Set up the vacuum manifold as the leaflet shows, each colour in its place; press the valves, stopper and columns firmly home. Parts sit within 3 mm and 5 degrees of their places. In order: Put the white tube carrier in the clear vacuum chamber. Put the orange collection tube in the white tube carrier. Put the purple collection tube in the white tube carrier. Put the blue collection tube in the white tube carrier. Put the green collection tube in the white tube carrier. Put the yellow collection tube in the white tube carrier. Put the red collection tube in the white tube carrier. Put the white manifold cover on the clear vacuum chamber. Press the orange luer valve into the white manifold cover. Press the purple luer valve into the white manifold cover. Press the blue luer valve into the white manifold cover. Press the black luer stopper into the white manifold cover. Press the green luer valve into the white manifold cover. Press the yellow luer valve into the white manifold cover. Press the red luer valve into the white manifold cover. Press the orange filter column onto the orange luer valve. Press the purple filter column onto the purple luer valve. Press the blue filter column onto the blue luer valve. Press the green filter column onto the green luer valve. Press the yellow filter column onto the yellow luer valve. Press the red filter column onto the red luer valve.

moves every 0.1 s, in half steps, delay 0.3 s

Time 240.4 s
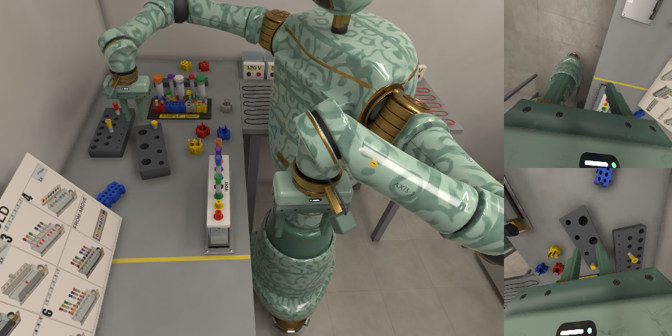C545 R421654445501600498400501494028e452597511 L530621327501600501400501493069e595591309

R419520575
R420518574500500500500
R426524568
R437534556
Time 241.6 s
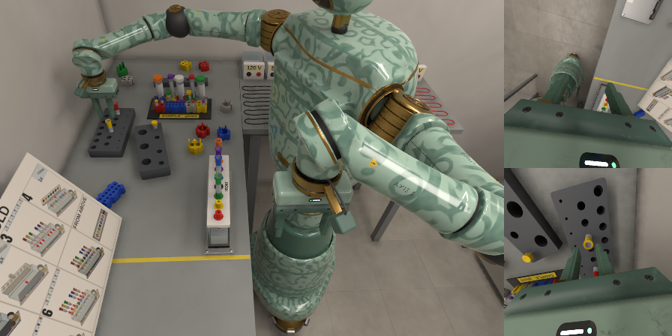C545 R389677473501600498400501494028e451609508 L530621327501600500400501493069e595591309

hold
R500500500
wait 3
R500510500
R498520499
R501528498
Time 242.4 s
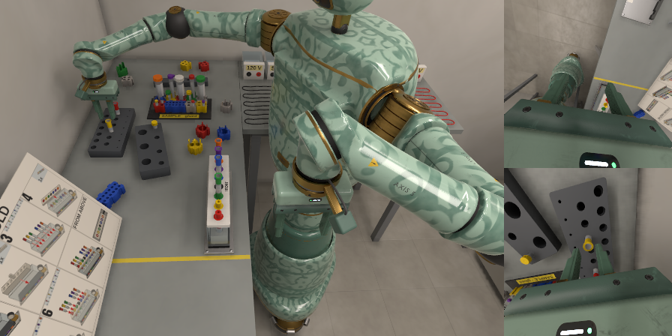C545 R389677472501600498400501494028e451609508 L530621327501600500400501493069e595591309

R500530500
R502528501
R502520501
R500510500
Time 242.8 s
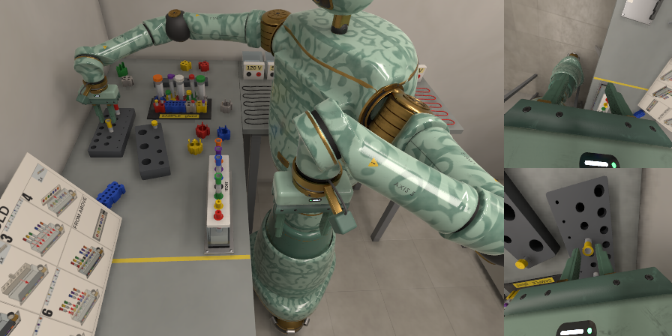C545 R389683472501600498400501494028e451612507 L530621327501600500400501493069e595591309

hold
hold
hold
R502498501500500500472
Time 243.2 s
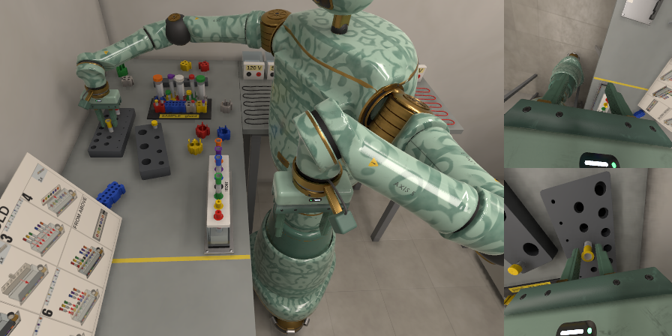C545 R389686472501600498400501494028e451614506 L530621327501600500400501493069e595591309

hold
hold
hold
hold
hold
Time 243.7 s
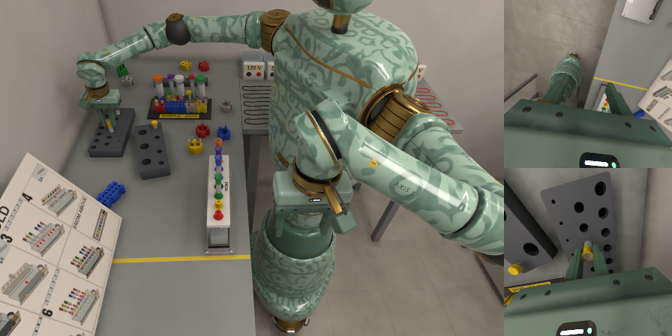C545 R389686472501600498400501494018e451613506 L530621327501600500400501493069e595591309

R500490500
R500472500
R500448500
R500426500
R502414501
R502408501
R501408498500500500500
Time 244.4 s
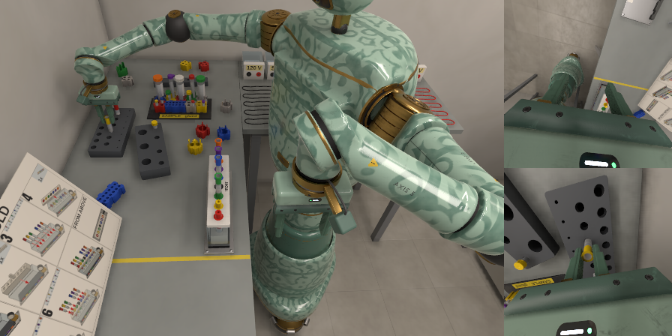C545 R389678472501600498400501494018e451608508 L530621327501600500400501493069e595591309

R500410500
R512422489
R533446470
R554470450
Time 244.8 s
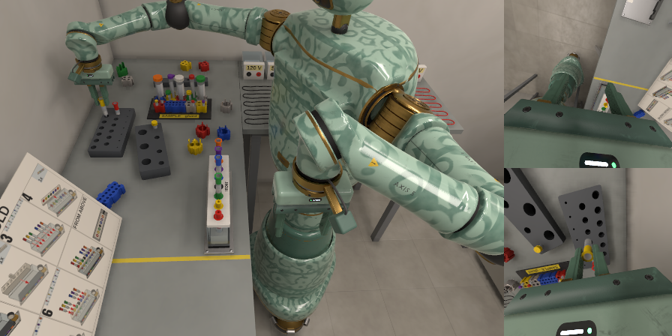C545 R389656472500600498400500494018e451599510 L530621327501600500400501493069e595591309

R568484433
R575492423
R579494418
R581494418
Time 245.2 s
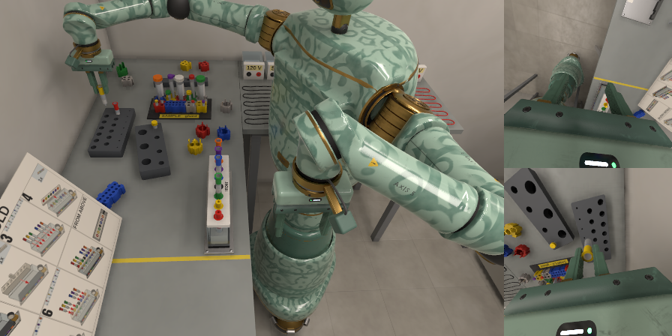C545 R397648465500600498400500494018e453594513 L530621327501600500400501493069e595591309

R580494419
R580494419
R580494419
R579494418
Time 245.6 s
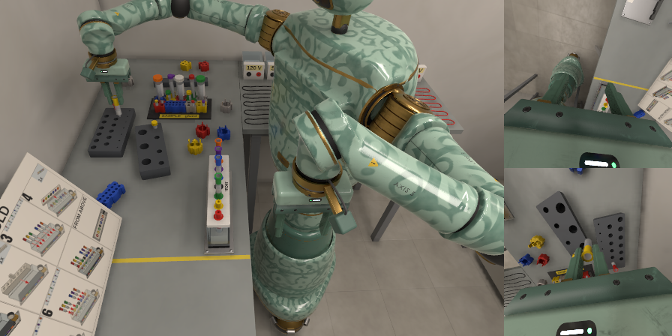C545 R414647448500600499400500494018e452594510 L530621327501600500400501493069e595591309

R579494418500500500500
R579494418
R580494419
R580494419
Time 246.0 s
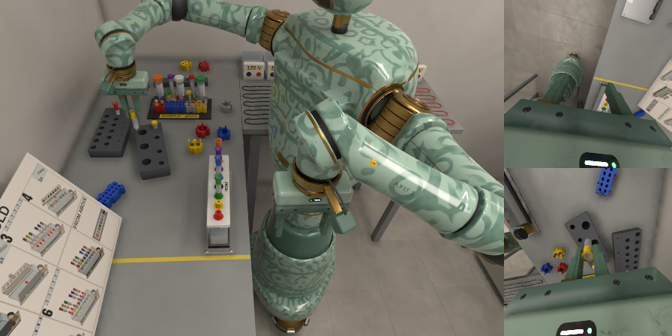C545 R431646431501600499400501494018e450593500 L530621327501600500400501493069e595590309

R579492421
R579494421
R579494421
R577494420
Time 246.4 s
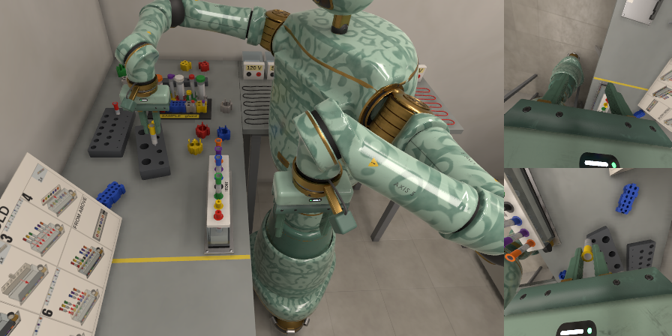C545 R448645414501600500400501494018e450592485 L530621327501600500400501493069e595590309

R576492421
R579492421
R579492421e532506415
R581490425
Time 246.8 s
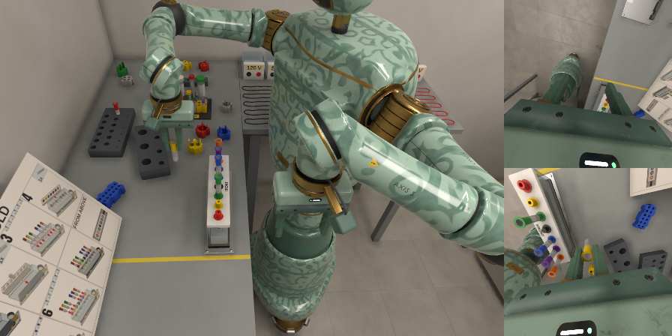C545 R465643398501600500400501494018e453592467 L530621327501600500400501493069e595590309

R582486435
R570504456
R540538484
R516556501
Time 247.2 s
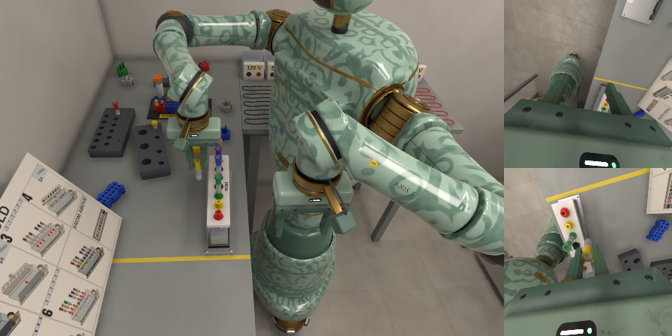C545 R483642382501600500400501494018e462591449 L530621327501600500400501493069e595590309

R504548505
R501528503
R502512501
hold
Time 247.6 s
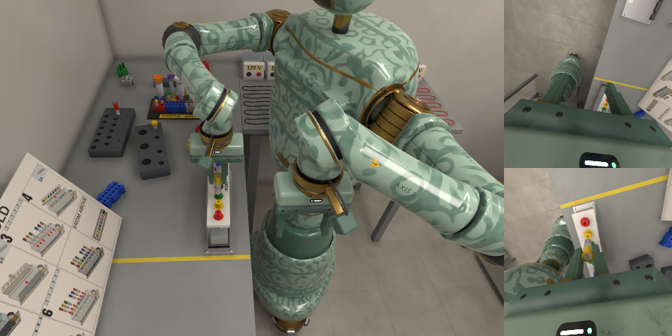C545 R491649378501600500400501494018e463597446 L530621327501600500400501493069e595590309

hold
hold
R500498500
hold
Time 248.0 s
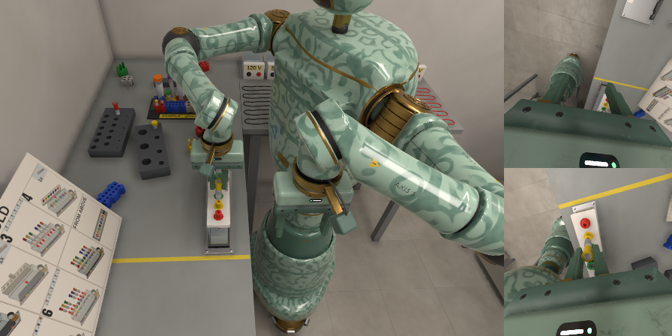C545 R491652378501600500400501494018e463598446 L530621327501600500400501493069e595590309

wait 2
R502506501
R502512501
R502514501
R501512503
R499508502
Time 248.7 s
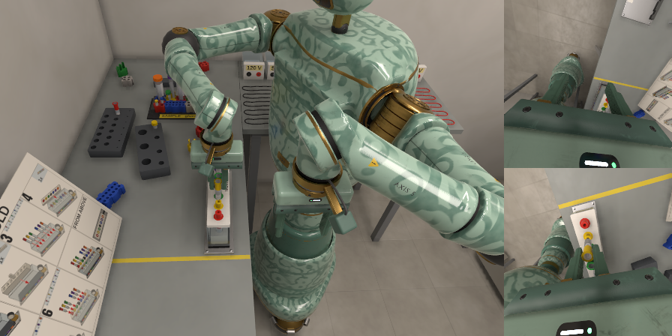C545 R491653378501600500400501494018e463599446 L530621327501600500400501493069e595590309

hold
hold
hold
R502506501
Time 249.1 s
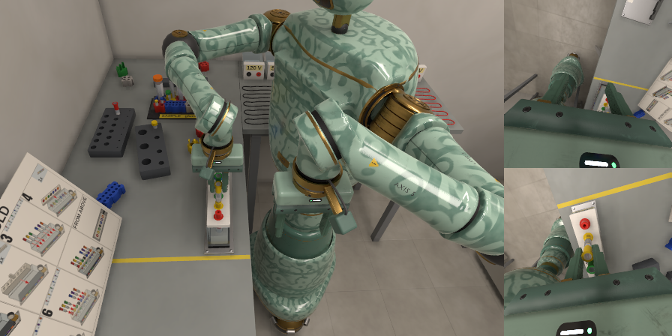C545 R491655378501600500400501494018e463600446 L530621327501600500400501493069e595590309

R502512501
R502516501
R502518501
R502520501
R500516500
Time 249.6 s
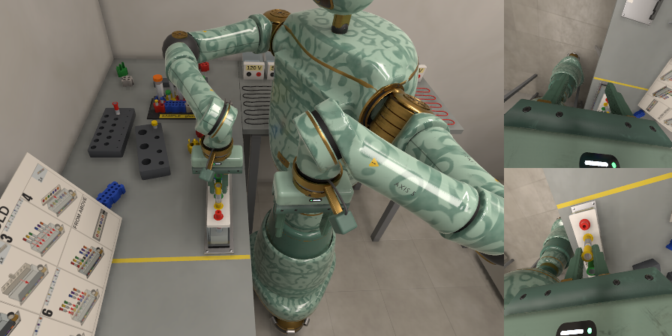C545 R491656378501600499400501494018e463601446 L530621327501600500400501493069e595590309

R500508500
R499500502
hold
hold
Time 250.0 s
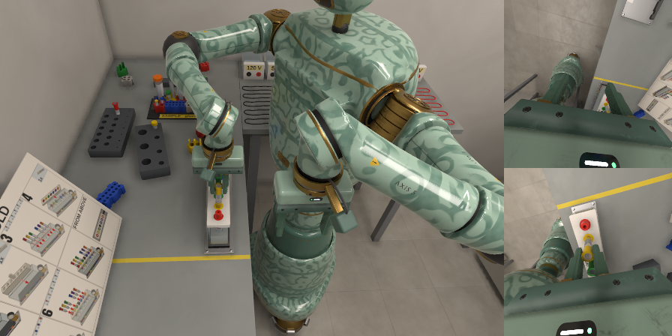C545 R491656378501600499400501494018e463601446 L530621327501600500400501493069e595591309

hold
R502500501502500501510
hold
hold
hold
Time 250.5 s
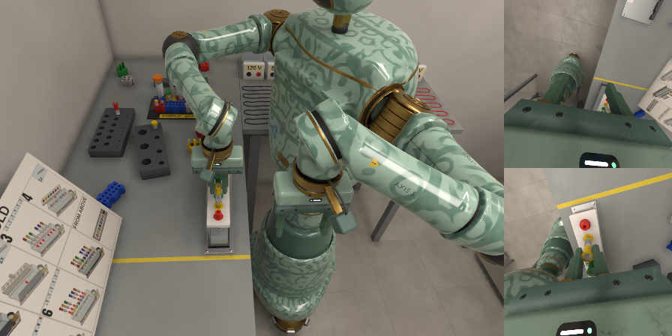C545 R491656378501600499400501494018e463601446 L530621327501600500400501493069e595590309

hold
R500498500
R500488500
R500470500
R493452510
R482438526
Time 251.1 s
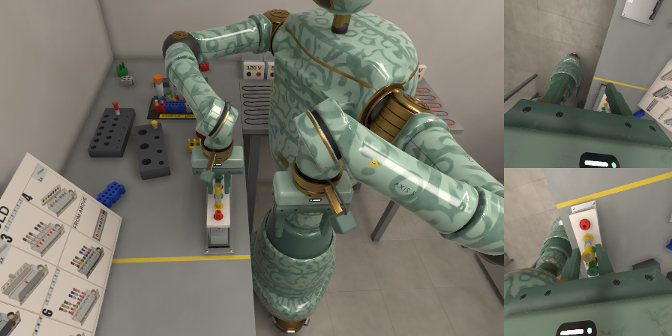C545 R491656378501600500400501494028e463600445 L530621327501600500400501493069e595590309

R463448550e473478549
R444476571e460494579
R431498586
R429504592
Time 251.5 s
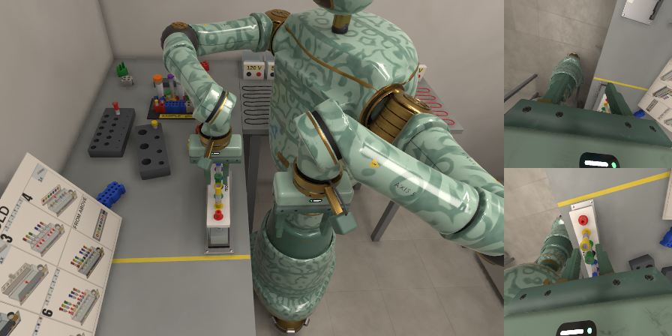C545 R488645382500600500400500494028e460594451 L530621326501600501400501493069e595590309

R430506590
R431506589500500500500
R429508592
R429508592
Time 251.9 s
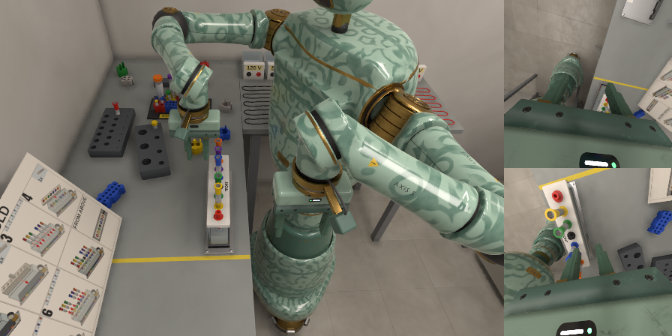C545 R473644399501600499400501494028e452594472 L530621327501600501400501493069e595590309

R427510591
R427510588
R430512588
R430514588
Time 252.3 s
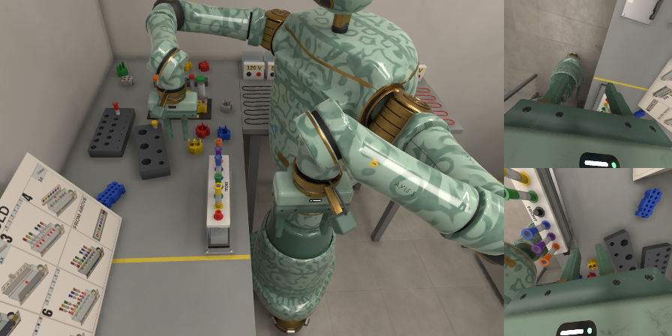C545 R458646418501600499400501494028e449594493 L530621327501600501400501493069e595590309

R427514588
R428514586
R430516588
R430516588
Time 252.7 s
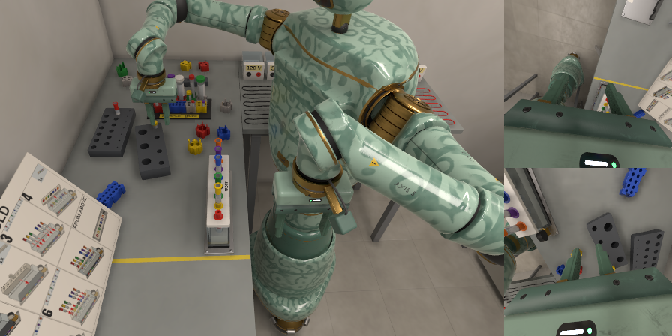C545 R442649436501600498400501494028e452595511 L530621327501600501400501493069e595590309

R428516586
R428514586
R429516585
R429516585
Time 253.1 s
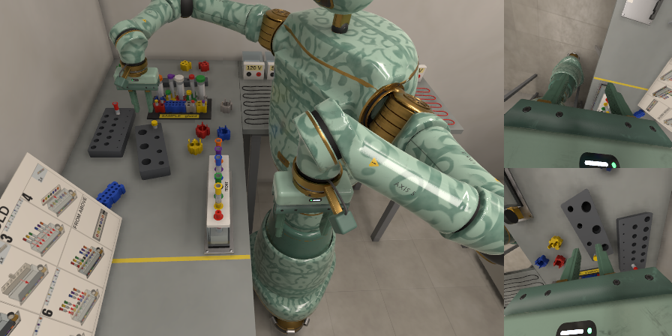C545 R426652455501600498400501494028e456597523 L530621327501600501400501493069e595590309

R428516586
R430514588
R431514586
R429516585
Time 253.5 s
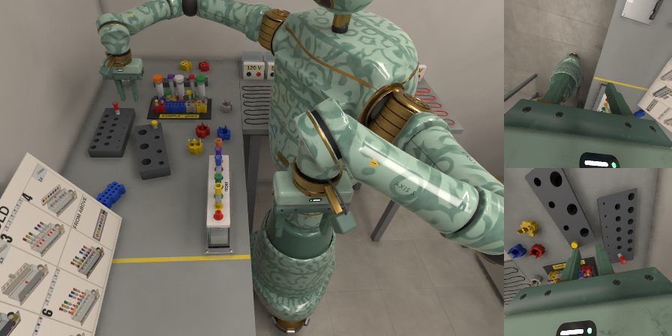C545 R410656473501600498400501494028e459599528 L530621327501600501400501493069e595590309

R434522578
R444532563
R463550543
R484570516
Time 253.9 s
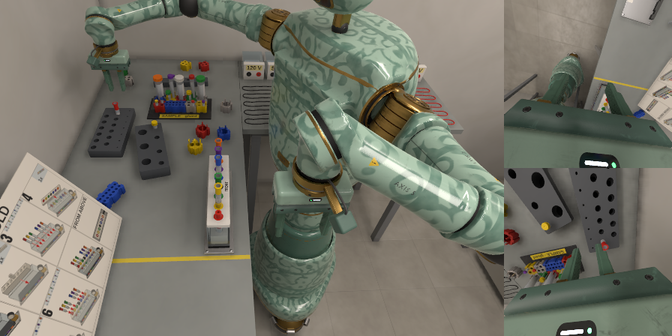C545 R395659491501600497400500494028e458600526 L530621327501600500400501493069e595590309

R496572502
R501556498
R501530498500500500500
R501510498
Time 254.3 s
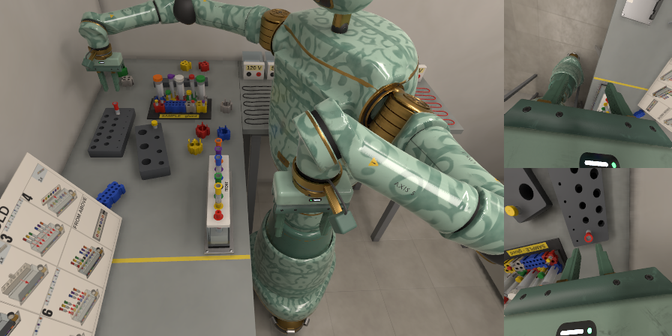C545 R388671498500600498400500494028e456606522 L530621327501600500400501493069e595590309

hold
hold
hold
hold
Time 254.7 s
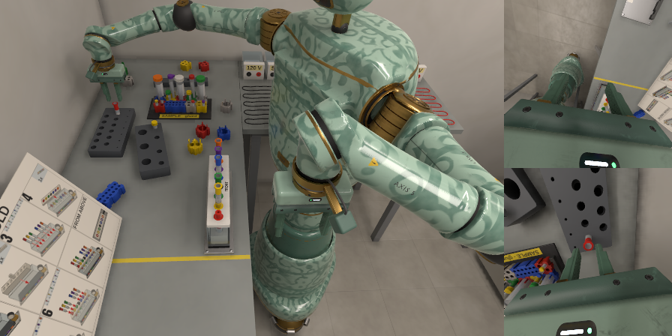C545 R388677498500600498400500494028e455608521 L530621327501600500400501493069e595590309

R500510500
R500522500
R500530500
R500530500
R500526500
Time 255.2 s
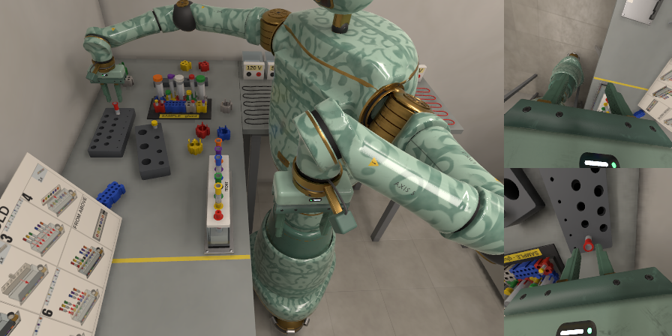C545 R388680498500600498400500494028e455609521 L530621327501600500400501493069e595590309

R500520500
hold
R500502500
hold
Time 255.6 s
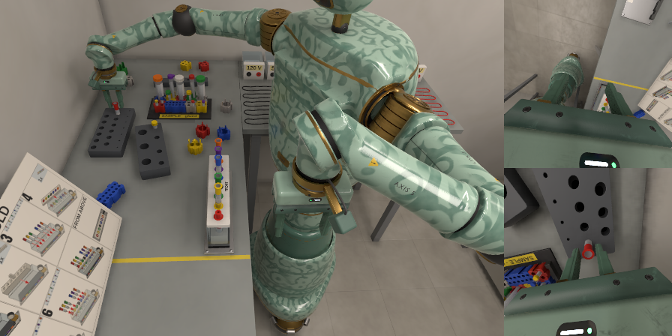C545 R388685498500600498400500494028e455612519 L530621327501600500400501493069e595590309

hold
R502500501500500500472
hold
hold
hold
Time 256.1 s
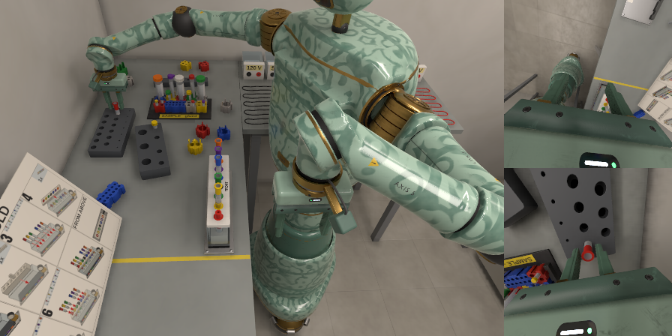C545 R388686498500600498400500494018e455612519 L530621327501600500400501493069e595590309

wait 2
R500490500
R500472500
R500450500
R502428501
R501414498
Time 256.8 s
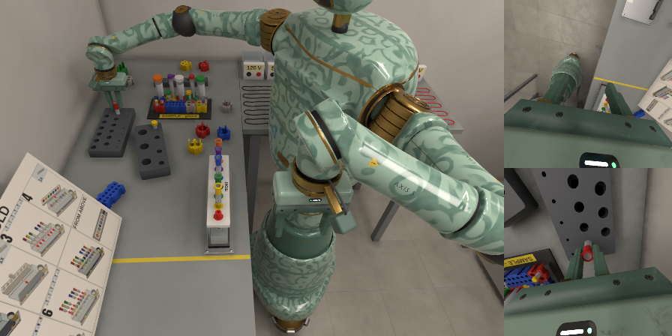C545 R387683498500600498400500494018e455611520 L530621327501600500400501493069e595590309

R501410498
R503410495
R509406487
R526418467500502500500
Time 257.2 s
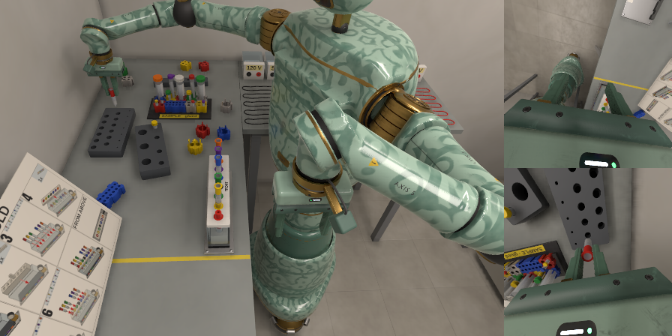C545 R388667498500600498400500494018e456604523 L530621327501600500400501493069e595590309

R544450440
R557478421
R563498412
R565506409
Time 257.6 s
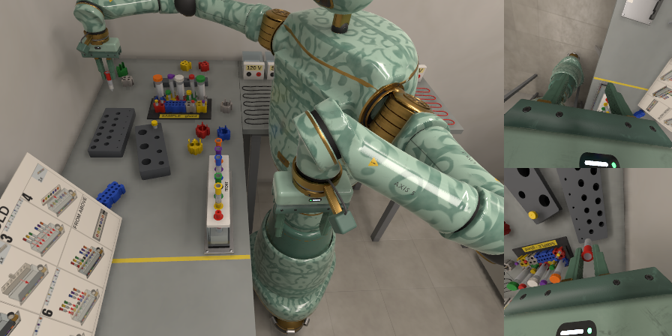C545 R393650491500600498400500495018e457597525 L530621327501600500400501493069e595590309

R567508410
R567506410
R565504409
R565502409
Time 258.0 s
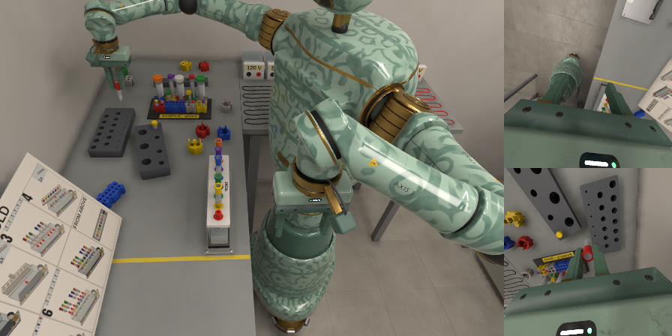C545 R407651473500600499400500495018e457597525 L530621327501600500400501493069e595590309

R565500409
R567494410
R567492410
R566490412
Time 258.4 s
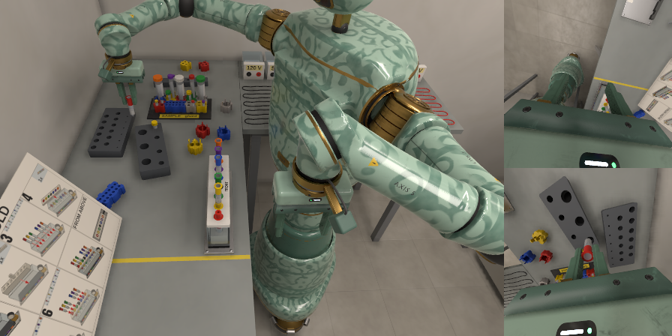C545 R421651454500600499400500495018e455597519 L530621327501600500400501493069e595590309

R566490412
R565488413
R565488413
R566488412
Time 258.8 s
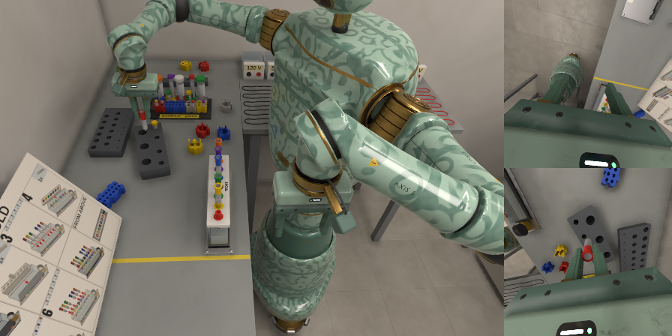C545 R436649435501600499400500495018e451596507 L530621327501600500400501493069e595590309

R566488412
R565488413
R564488415
R565488413
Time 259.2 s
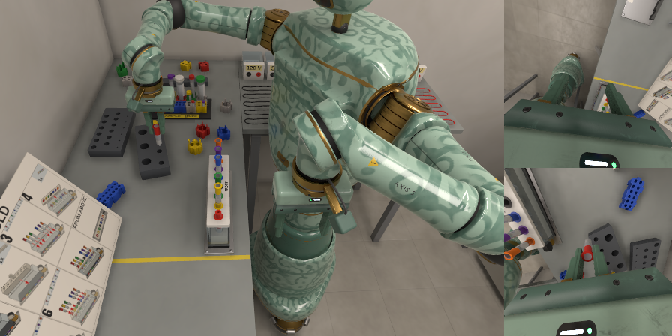C545 R450647416501600499400501495018e449595489 L530621327501600500400501493069e595590309

R566488412
R565488413500500500500
R565488413
R565488413
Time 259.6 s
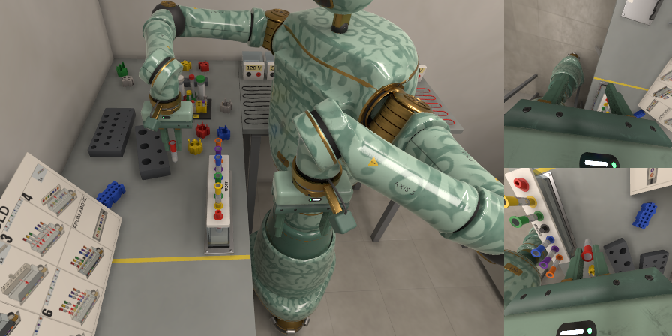C545 R464644398501600500400501495018e452594470 L530621327501600500400501493069e595590309

R565488413
R567486420
R573484434
R561506457
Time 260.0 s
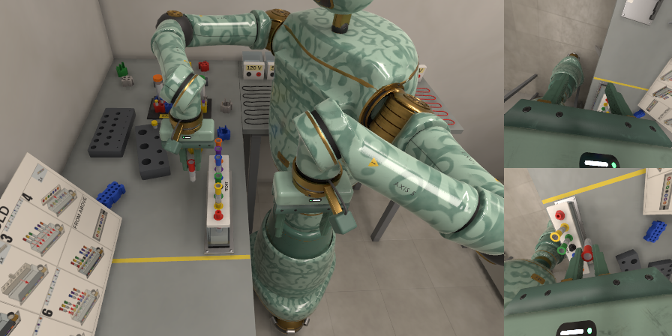C545 R478642380501600500400501495018e461592450 L530621327501600500400501493069e595590309

R537542482
R512560501
R502550504
R499530502
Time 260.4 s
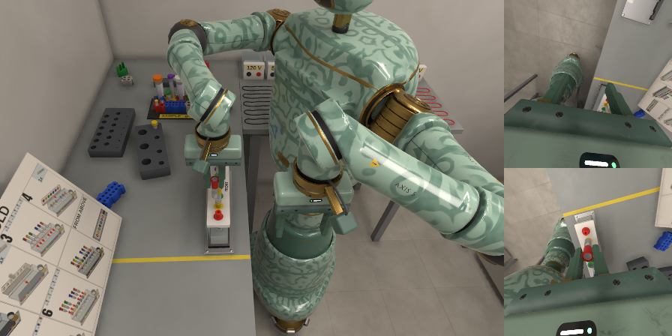C545 R491644370501600500400501495018e469593439 L530621326501600500400501493069e595590309

hold
R502502501
hold
hold
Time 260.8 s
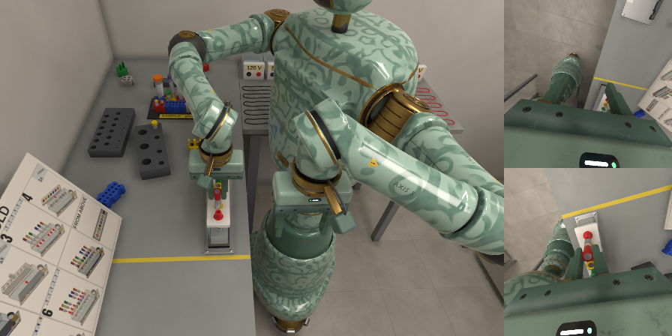C545 R491652370501600500400501495018e468598439 L530621327501600501400501493069e595590309

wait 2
R500504500
R499510502
R501514503
R502512501
